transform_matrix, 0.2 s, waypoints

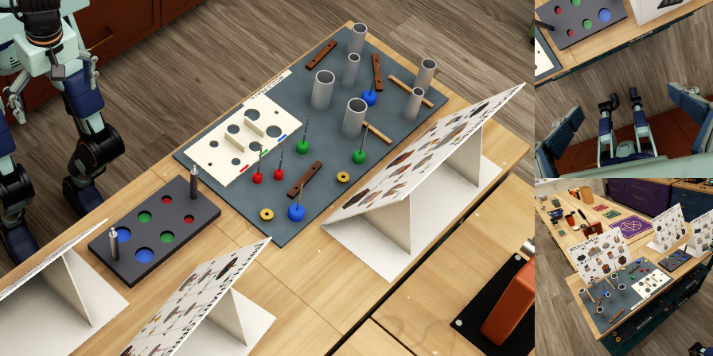R 456 -117 253, 0 0 -100, 0 -100 0, 138. Base. Camera 1483 -561 1539, -41 42 -81, 62 78 9
matrix: 1.000 0.000 0.001 0.456 0.000 -1.000 0.001 -0.117 0.001 -0.001 -1.000 0.253; gripper: 0.138
base: 0.000 0.000 0.000

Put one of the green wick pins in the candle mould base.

matrix: 1.000 0.000 0.000 0.457 0.000 -1.000 0.000 -0.116 0.000 0.000 -1.000 0.253
base: 0.022 0.028 0.000
